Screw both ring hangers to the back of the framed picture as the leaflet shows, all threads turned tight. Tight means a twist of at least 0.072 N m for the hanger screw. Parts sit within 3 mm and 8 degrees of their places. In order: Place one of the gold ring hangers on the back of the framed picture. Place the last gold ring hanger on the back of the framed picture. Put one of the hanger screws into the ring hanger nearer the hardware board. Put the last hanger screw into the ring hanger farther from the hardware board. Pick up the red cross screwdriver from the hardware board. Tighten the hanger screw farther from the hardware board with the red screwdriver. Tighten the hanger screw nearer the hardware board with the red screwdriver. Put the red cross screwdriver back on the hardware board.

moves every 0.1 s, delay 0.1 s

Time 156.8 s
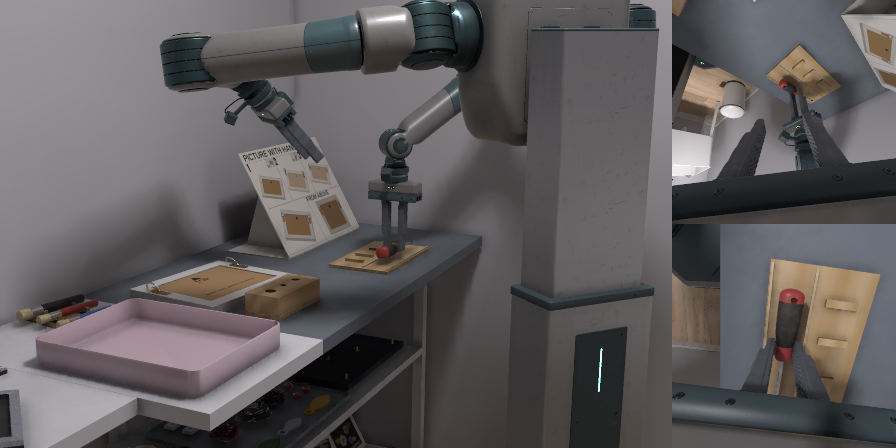C511 R532629809500600499411500545027e600511820 L483565773560575528457500590056e431506670

R501506500
hold
R501501499
hold
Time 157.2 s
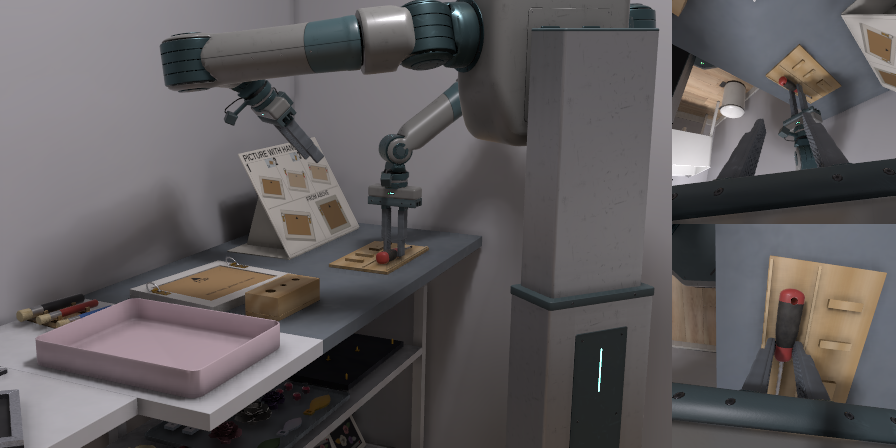C511 R532632809500600500411500545027e600514819 L483565773560575528457500590056e431506670

hold
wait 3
R501500498500500500500
hold
hold
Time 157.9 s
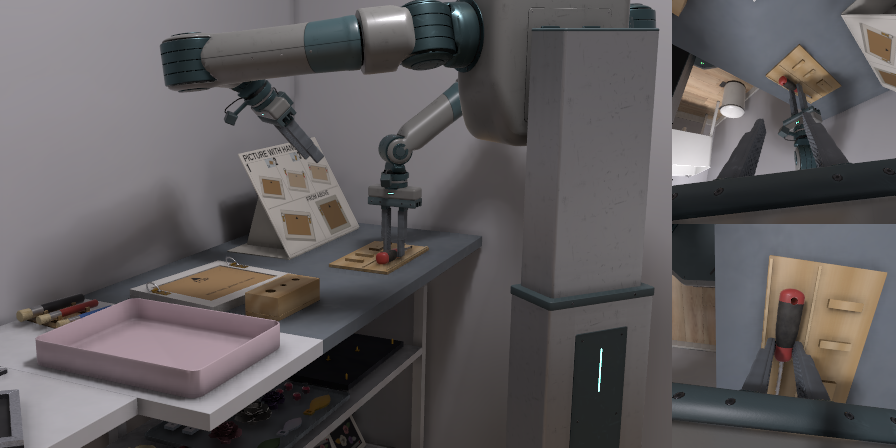C511 R532632809500600500411500545027e600514819 L483565773560575528457500590056e431506670

R501500498500500500521
hold
hold
hold
